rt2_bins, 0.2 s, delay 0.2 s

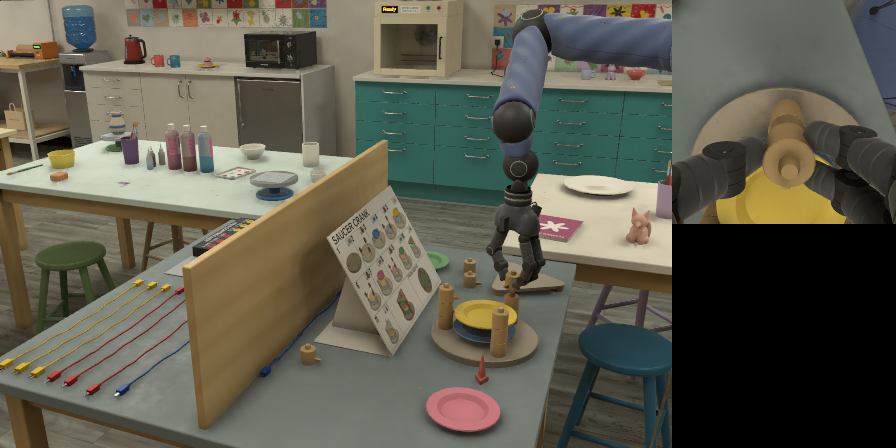R 512 -144 137, 0 0 -100, -86 51 0, 24, tips 0 -23 176, 15 22 178, -15 23 178. Base. Camera 312 1338 786, 37 -86 -34, -92 -39 -2

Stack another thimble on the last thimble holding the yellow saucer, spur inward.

0 128 128 123 128 128 128 241 128 128 128 128 128 128 128 128 128 128 128 128
